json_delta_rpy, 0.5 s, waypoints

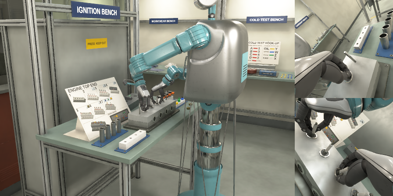R 364 -24 106, 0 -1 -100, 97 24 -1, 22, tips 15 28 124, 24 65 125, 7 65 125. L 366 151 108, 0 0 -100, 88 -47 -1, 0, tips 22 -43 123, 23 -53 124, 6 -57 125. Base. Camera -393 1513 572, 46 -85 -25, -88 -47 0

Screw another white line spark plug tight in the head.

{"right": {"position": {"x": 2.5, "y": -0.2, "z": 0.5}, "rotation": {"roll": 0.3, "pitch": 0.0, "yaw": 54.3}, "thumb": {"thumb_x": -0.4, "thumb_y": 0.0, "thumb_z": 0.0}, "index": {"index_x": 0.0, "index_y": -0.1, "index_z": 0.0}, "middle": {"middle_x": 0.0, "middle_y": -0.1, "middle_z": 0.0}}, "left": {"position": {"x": 0.0, "y": -1.5, "z": -1.2}, "rotation": {"roll": -0.2, "pitch": -0.1, "yaw": 0.1}, "thumb": {"thumb_x": -4.1, "thumb_y": -14.0, "thumb_z": -6.0}, "index": {"index_x": -1.7, "index_y": 8.4, "index_z": -3.5}, "middle": {"middle_x": -0.9, "middle_y": 7.2, "middle_z": -3.2}}, "base": {"forward": -0.1, "left": 0.0, "turn_left": 0.0}}
